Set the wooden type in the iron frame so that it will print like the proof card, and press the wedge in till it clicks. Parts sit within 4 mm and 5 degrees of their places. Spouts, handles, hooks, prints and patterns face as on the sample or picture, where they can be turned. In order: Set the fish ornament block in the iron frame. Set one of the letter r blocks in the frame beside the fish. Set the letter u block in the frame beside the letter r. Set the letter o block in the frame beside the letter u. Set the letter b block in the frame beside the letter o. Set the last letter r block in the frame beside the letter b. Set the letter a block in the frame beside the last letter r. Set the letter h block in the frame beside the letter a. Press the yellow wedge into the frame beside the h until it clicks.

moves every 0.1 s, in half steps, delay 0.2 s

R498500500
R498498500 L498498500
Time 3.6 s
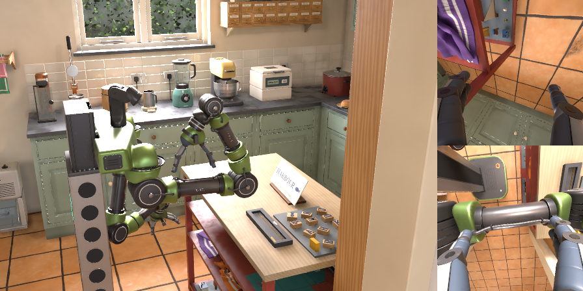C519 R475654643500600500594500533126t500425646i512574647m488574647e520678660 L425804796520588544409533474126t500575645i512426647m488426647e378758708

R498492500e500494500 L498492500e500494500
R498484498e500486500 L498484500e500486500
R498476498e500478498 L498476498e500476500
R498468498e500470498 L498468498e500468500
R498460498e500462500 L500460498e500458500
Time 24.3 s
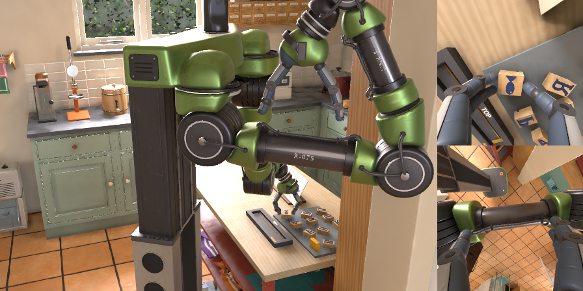C519 R537554466500600500596500472126t500425646i512574647m488574647e583578453 L571729694498600500599502483041t500529645i512472647m488472647e531657615

L497494497t500476492i500519495m500518495
L492486498500498500500t500480493i500517495
L475472501500490500500
L451460504500478500500t500484495i500515496m500515496
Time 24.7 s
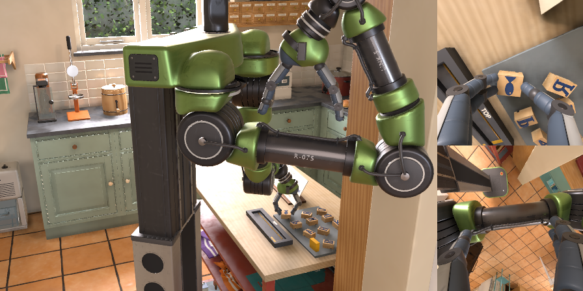C519 R537554466500600500596500472126t500425646i512574647m488574647e583578453 L570728694498600500599502483036t500526645i512473646m488473646e531657615

L414460509501460498500t500485495i500514496m500514496
L384466511501446498500t500486496
L366478514500438500500i500513497m500513497
L367488512500438500500t500486496
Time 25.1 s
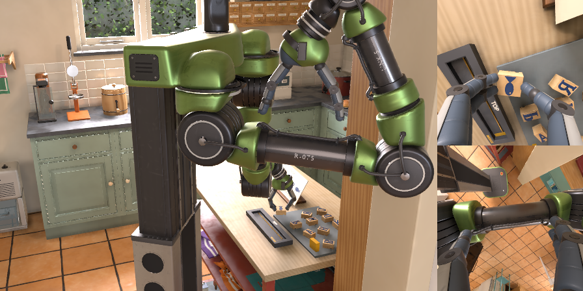C519 R537554466500600500596500472126t500425646i512574647m488574647e583578453 L560723695499600500600501500036t500526645i512473646m488473646e528658610

L395494510499450502500
L427498505500464500500
L461498503
hold
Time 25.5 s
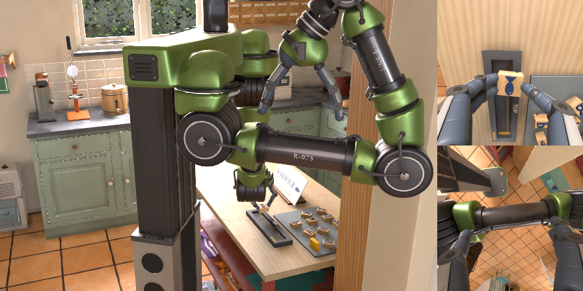C519 R537554466500600500596500472126t500425646i512574647m488574647e583578453 L543722697499600499596501528036t500526645i512473646m488473646e524659606

hold
L496498499501500502500
L496498499
hold
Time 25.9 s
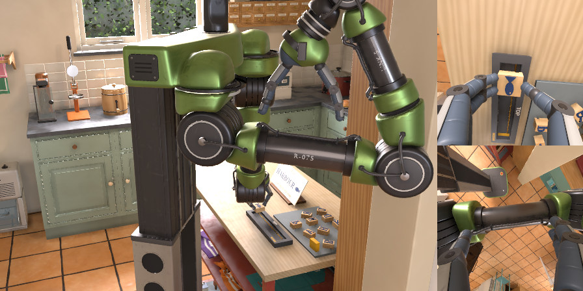C519 R537554466500600500596500472126t500425646i512574647m488574647e583578453 L541722697499600500595501532036t500526645i512473646m488473646e523660605

L496498499500500500500
L498500499t500487497
L498504499
L498508499
L496510499i500512497m500512497
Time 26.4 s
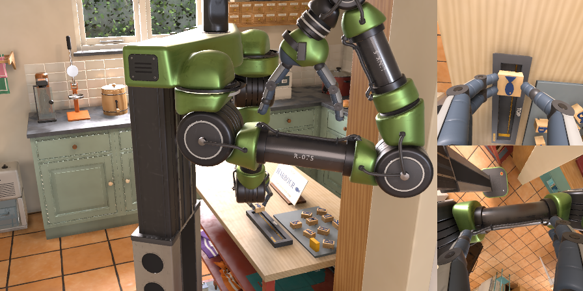C519 R537554466500600500596500472126t500425646i512574647m488574647e583578453 L541722697498600500595502532037t500527645i512473646m488473646e523660605

L496512499t500487496i500511497m500511497
L496514499i500510497m500510497
L498514499t500488497
L498514501
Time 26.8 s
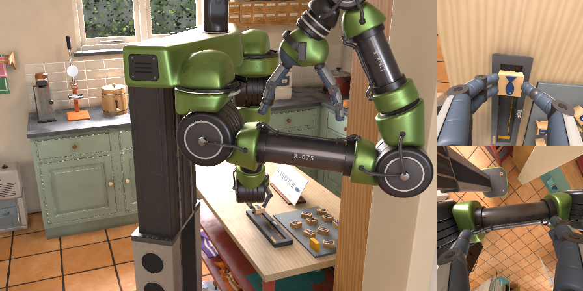C519 R537554466500600500596500472126t500425646i512574647m488574647e583578453 L540724697498600500595502532037t500527645i512473646m488473646e523660606

L498514501i500511497m500511497
L497514503t500487496
L496514505
L496512507
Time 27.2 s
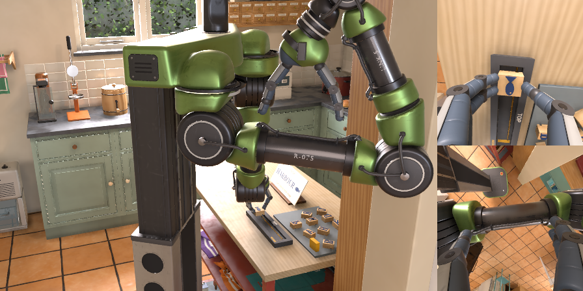C519 R537554466500600500596500472126t500425646i512574647m488574647e583578453 L540727697498600500595502532037t500527645i512473646m488473646e523659606

L496512507i500512497
L496508507t500486496m500512497
hold
L495502503
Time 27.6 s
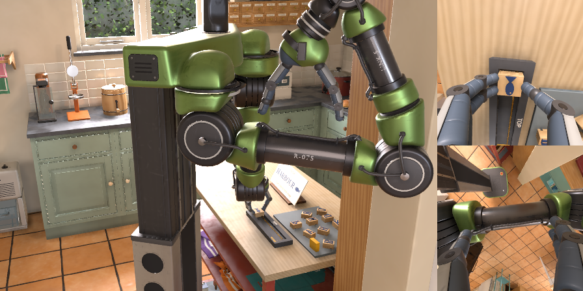C519 R537554466500600500596500472126t500425646i512574647m488574647e583578453 L540729699498600500595502532037t500527645i512473646m488473646e523659608

hold
hold
L498500499
hold
hold
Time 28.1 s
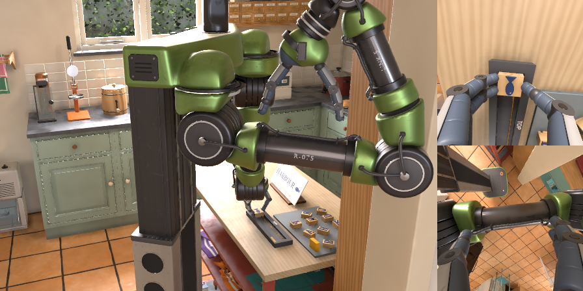C519 R537554466500600500596500472126t500425646i512574647m488574647e583578453 L540729699498600500595502532037t500527645i512473646m488473646e523659608

Lt500492498i500507498m500507498
L498500501498500499500t500499500i500501500m500501500
L498500501494500500500t500501500i500499500m500499500
L498496501489500501500t500503500i500497500m500497500
L498486499489502501500t500504500i500496500m500496500
L501476498t500505500i500495500m500495500
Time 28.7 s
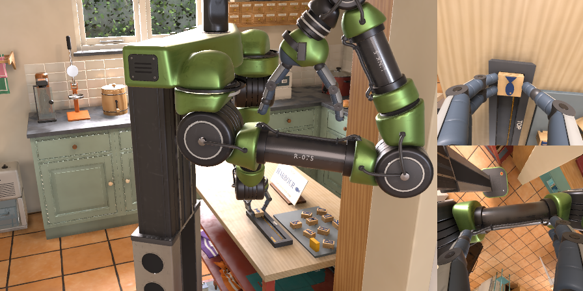C519 R537554466500600500596500472126t500425646i512574647m488574647e583578453 L540729699498600497595503532040t500529645i512471646m488471646e523658610

L513472491500510500500
L530474484504518499500t500503500i500497500m500497500
L561482473507536498500
L591488463507554498500
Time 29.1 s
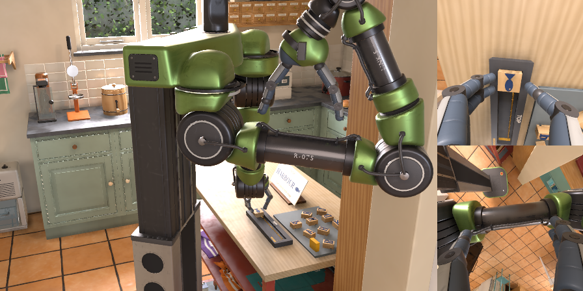C519 R537554467500600500596500472126t500425646i512574647m488574647e583578453 L542726698498600496596504528049t500534645i512467646m488467646e524658610

L618492455505570497500
L635494447502580499500
L645496444501586498500
L649494443501588498500
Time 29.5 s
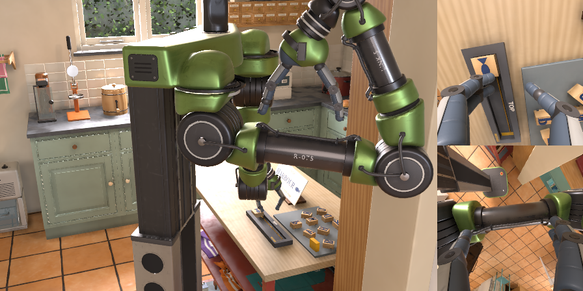C519 R537554466500600500596500472126t500425646i512574647m488574647e583578453 L558724692497600500600503496051t500534645i512466646m488466646e527659609

L650494441499590498500
L650494439499590498500
L652492440499588498500
L650492439498588499500
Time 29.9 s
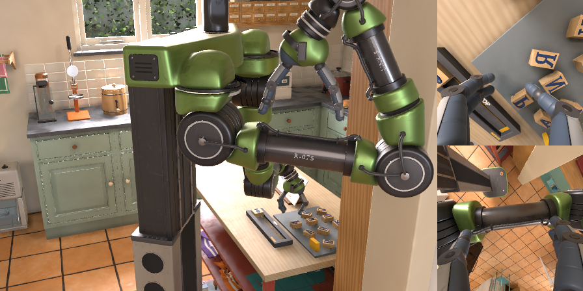C519 R537554466500600500596500472126t500425646i512574647m488574647e583578453 L584724683498600501584503445051t500534645i512466646m488466646e535657613

L650492441498586499500
L645492444498582499500
L626494449499570498500
L605494457499558498500
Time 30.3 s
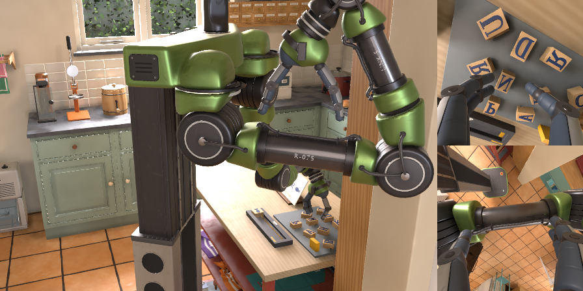C519 R537554466500600500596500472126t500425646i512574647m488574647e583578453 L607723674498600501551502414051t500534645i512466646m488466646e547652619

L572494470501540498500
L546494480501526498500
hold
hold
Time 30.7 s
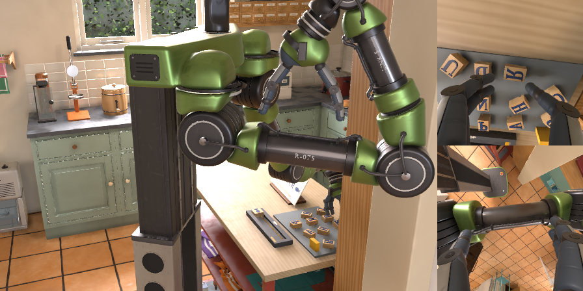C519 R537554466500600500596500472126t500425646i512574647m488574647e583578453 L619723670499600502532502405051t500534645i512466646m488466646e557647622

hold
hold
L500506500
L502514501500502500500
L501524502
